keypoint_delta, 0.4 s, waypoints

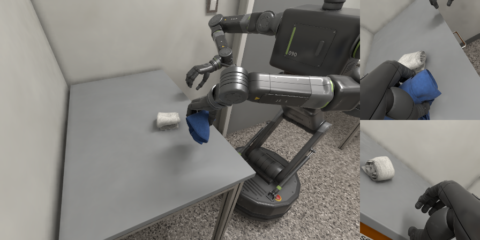R 72 443 841, -45 87 -21, -79 -50 -36, 34, tips 15 22 124, 21 71 126, 4 72 125, -12 72 122, -28 74 109. L 82 403 491, 0 100 0, 57 0 -82, 16, tips 15 -32 124, 21 -63 125, 4 -63 125, -12 -58 122, -27 -60 110. Base. Camera 707, 0 62 78, 100 0 0

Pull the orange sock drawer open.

R500500500503502501496498498t500500500i500500500r500500500l500500500 L500500500497500504502500497t500499500i500500500m500500500r500500500l500499500 B485508499
